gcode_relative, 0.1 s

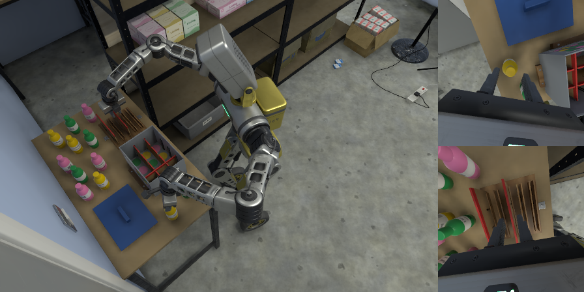R 550 -334 125, 7 -20 -98, -95 -32 0, 26. L 458 216 160, 20 -4 -98, -19 -98 0, 48. Base. Camera 423 713 1295, -19 -49 -85, -92 38 -2

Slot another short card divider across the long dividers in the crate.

T1 G91 G1 X-0.4 Y-0.2 Z-9.8
